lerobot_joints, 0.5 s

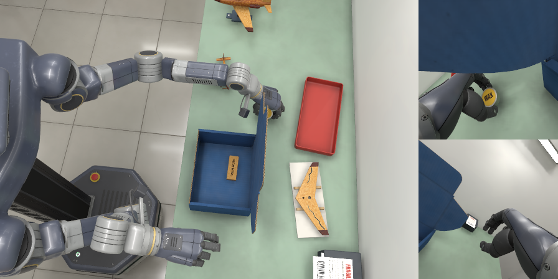R joints -27 56 17 121 -22 -106 -13, 515 -153 303, 47 0 -88, 88 -1 47, 24, tips 15 27 124, 24 67 126, 6 66 125, -10 40 66, -21 39 60. L joints 41 62 -58 59 45 -62 6, 672 336 28, 0 0 -100, -100 0 0, 42, tips 15 -17 124, 24 -74 125, 6 -75 126, -10 -40 65, -21 -39 59. Torso joints 504. Base. Camera 532 -238 1224, -4 36 -93, 99 10 0
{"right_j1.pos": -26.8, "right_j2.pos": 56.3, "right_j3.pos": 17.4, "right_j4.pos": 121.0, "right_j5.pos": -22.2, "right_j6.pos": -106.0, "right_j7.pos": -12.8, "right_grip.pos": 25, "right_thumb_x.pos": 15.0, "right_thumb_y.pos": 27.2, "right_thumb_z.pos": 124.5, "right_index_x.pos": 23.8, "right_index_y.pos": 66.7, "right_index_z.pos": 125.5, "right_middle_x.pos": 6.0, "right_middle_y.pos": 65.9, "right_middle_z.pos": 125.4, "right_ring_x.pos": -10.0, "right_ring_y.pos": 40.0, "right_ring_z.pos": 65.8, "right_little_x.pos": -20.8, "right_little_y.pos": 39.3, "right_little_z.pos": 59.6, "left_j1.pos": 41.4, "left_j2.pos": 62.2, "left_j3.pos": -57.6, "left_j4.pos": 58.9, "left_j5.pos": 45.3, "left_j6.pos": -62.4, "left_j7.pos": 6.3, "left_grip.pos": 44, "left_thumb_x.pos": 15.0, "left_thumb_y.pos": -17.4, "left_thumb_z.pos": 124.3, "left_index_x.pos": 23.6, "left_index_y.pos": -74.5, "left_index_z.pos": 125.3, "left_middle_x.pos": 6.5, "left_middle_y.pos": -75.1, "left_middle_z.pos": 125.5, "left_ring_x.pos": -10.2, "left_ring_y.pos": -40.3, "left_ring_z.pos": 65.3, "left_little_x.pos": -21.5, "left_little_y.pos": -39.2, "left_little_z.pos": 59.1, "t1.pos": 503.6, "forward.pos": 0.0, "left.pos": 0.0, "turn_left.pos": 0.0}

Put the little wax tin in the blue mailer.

{"right_j1.pos": -26.8, "right_j2.pos": 56.4, "right_j3.pos": 17.4, "right_j4.pos": 121.0, "right_j5.pos": -22.3, "right_j6.pos": -106.1, "right_j7.pos": -12.8, "right_grip.pos": 25, "right_thumb_x.pos": 15.1, "right_thumb_y.pos": 27.1, "right_thumb_z.pos": 124.5, "right_index_x.pos": 23.8, "right_index_y.pos": 66.5, "right_index_z.pos": 125.1, "right_middle_x.pos": 6.0, "right_middle_y.pos": 65.3, "right_middle_z.pos": 125.0, "right_ring_x.pos": -10.1, "right_ring_y.pos": 40.1, "right_ring_z.pos": 65.4, "right_little_x.pos": -21.1, "right_little_y.pos": 38.8, "right_little_z.pos": 60.1, "left_j1.pos": 41.8, "left_j2.pos": 66.4, "left_j3.pos": -57.1, "left_j4.pos": 60.8, "left_j5.pos": 47.7, "left_j6.pos": -66.9, "left_j7.pos": 7.6, "left_grip.pos": 28, "left_thumb_x.pos": 16.1, "left_thumb_y.pos": -32.3, "left_thumb_z.pos": 122.3, "left_index_x.pos": 22.7, "left_index_y.pos": -66.4, "left_index_z.pos": 124.2, "left_middle_x.pos": 6.5, "left_middle_y.pos": -67.5, "left_middle_z.pos": 123.5, "left_ring_x.pos": -10.1, "left_ring_y.pos": -40.2, "left_ring_z.pos": 59.0, "left_little_x.pos": -20.2, "left_little_y.pos": -39.7, "left_little_z.pos": 55.0, "t1.pos": 503.0, "forward.pos": 0.0, "left.pos": 0.0, "turn_left.pos": 0.0}
